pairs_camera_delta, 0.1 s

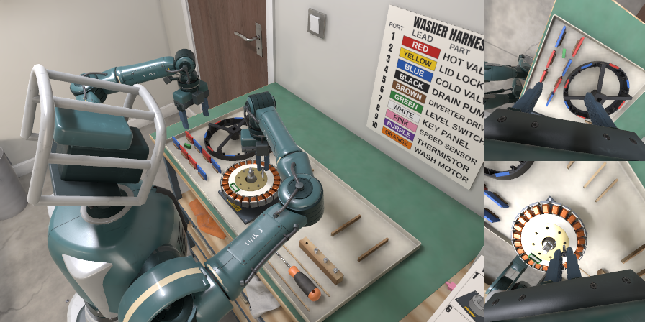R 60 14 1072, 6 74 67, 100 -4 -5, 10. L -155 -143 1252, 7 74 66, 68 -53 52, 80. Base. Camera 878, -7 -74 -67

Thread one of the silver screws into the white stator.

R: position x=+2 y=+3 z=+4 grip=-9 | L: position x=+0 y=+0 z=+0 | base forward=+0 left=+0 turn_left=+0.0
